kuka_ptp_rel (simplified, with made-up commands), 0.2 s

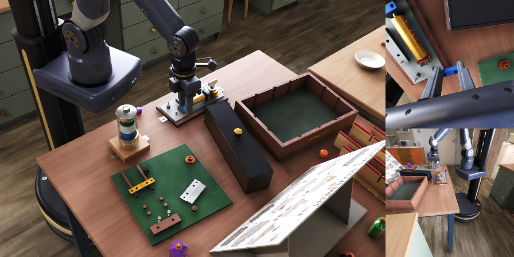R joints 3 26 102 -1 46 116, 459 -24 924, 10 -2 -100, 87 -48 9, 29. Torso joints 482. Base. Camera 885 -810 1745, -31 62 -72, 87 50 5

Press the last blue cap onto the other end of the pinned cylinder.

PTP_REL {A1 -2.59, A2 0.06, A3 1.17, A4 0.81, A5 2.23, A6 -3.14}
GRIP(0.0)
